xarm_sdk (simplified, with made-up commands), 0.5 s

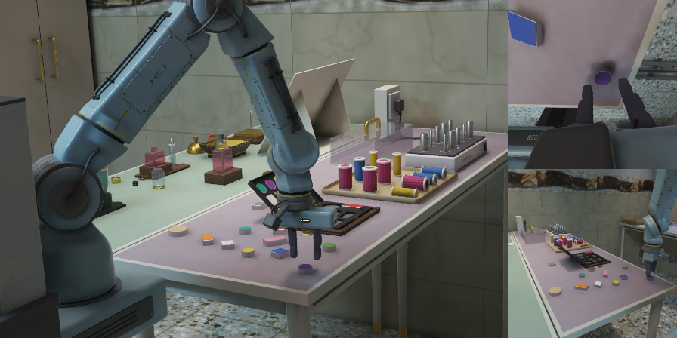R 423 -237 843, 0 0 -100, 25 -97 0, 35. Camera -925 -1009 1375, 82 52 -23, 53 -85 -5
arm.set_servo_cartesian([423.4, -237.2, 842.6, 179.9, 0.2, 14.5])
arm.set_gripper_position(414)

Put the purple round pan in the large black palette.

arm.set_servo_cartesian([423.3, -237.7, 823.3, 179.9, 0.2, 14.5])
